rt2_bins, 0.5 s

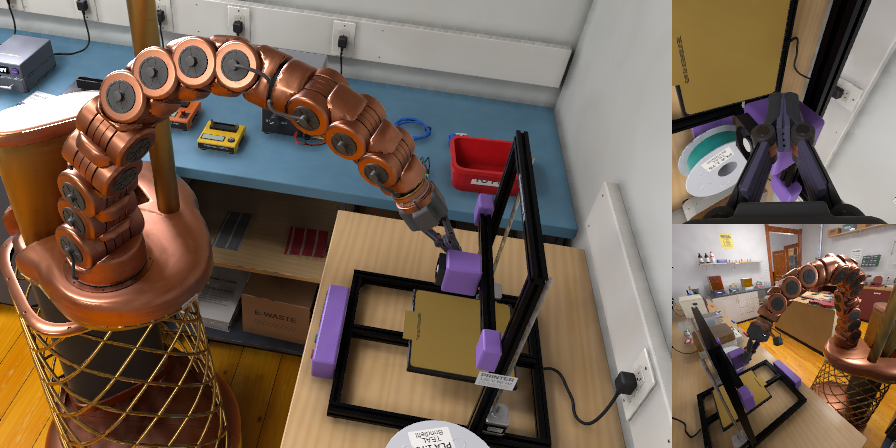R 562 463 1131, 47 43 -77, 38 69 62, 0. Camera 1045 -212 1873, -58 48 -66, 59 81 7

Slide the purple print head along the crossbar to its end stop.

0 168 88 128 128 128 128 254
